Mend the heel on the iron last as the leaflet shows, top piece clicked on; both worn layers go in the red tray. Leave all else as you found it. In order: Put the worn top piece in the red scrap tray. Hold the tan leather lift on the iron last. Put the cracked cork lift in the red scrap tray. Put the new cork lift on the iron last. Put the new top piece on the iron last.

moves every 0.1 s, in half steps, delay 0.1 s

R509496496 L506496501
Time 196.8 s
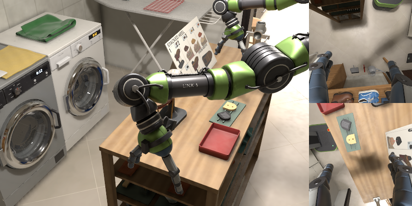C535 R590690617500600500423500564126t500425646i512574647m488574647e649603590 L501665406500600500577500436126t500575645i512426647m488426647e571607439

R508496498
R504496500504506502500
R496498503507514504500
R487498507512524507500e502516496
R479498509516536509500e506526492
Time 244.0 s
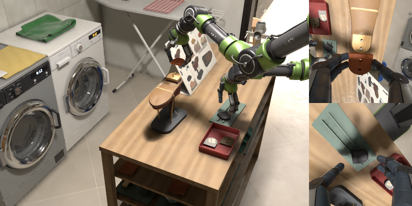C535 R583734578500600500540500408077t500452645i512546647m488547647e675667556 L526685595500600500413500549050t500533646i512467647m488466647e589642515

L475522453
L479526459
L487524473
L492524485
L499520493
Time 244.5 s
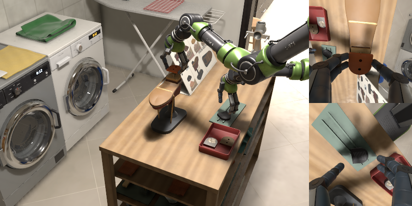C535 R583734578500600500540500408077t500452645i512546647m488547647e675667556 L522690587500600500413500550050t500533646i512467647m488466647e588646509

L501514498
hold
hold
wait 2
L502500496
L502504496
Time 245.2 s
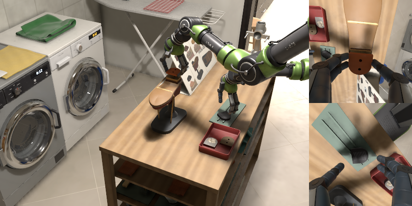C535 R583734578500600500540500408077t500452645i512546647m488547647e675667556 L522693587500600500413500550050t500533646i512467647m488466647e588646509

L502508496
L502512496
L501512498
L501512498
L501512498
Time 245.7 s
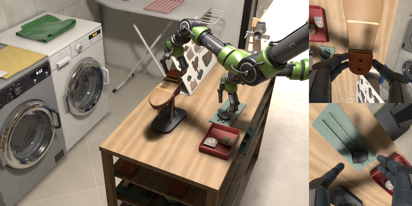C535 R583734578500600500540500408077t500452645i512546647m488547647e675667556 L522695587500600500413500550050t500533646i512467647m488466647e588646508

L502512496
L504510497
hold
hold
hold
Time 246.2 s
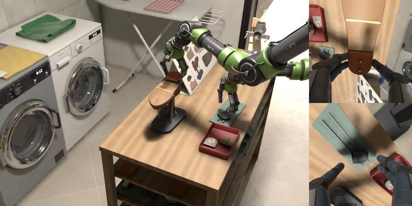C535 R583734578500600500540500408077t500452645i512546647m488547647e675667556 L522697587500600500413500550049t500533646i512467647m488466647e588647508

R503510499 Lt500492498i500506499m500507499
R502522501t500504500i500497500m500496500 Lt500497500i500502500m500502500
R504540502i500498500m500498500 Lt500501500i500499500m500499500
R503552504t500503500i500497500m500497500 Lt500502500i500498500m500498500
R504556502t500504500i500497500m500497500 Lt500503500i500497500m500497500
R502550501t500507500i500494500m500494500 Lt500504500i500496500m500496500
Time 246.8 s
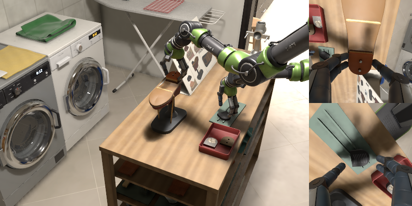C535 R583740579500600500540500408072t500456645i512545647m488545647e675667556 L522697587500600500413500550053t500535646i512465647m488465647e588647508

R501536498t500505500i500495500m500495500 Lt500505500m500496500
R501524498t500505500i500495500m500495500 L501496498m500498500
Rt500505500i500495500m500495500 L501488498t500502500
Rt500505500i500495500m500495500 L501478498
Rt500505500i500495500m500495500 L497458496501500498500
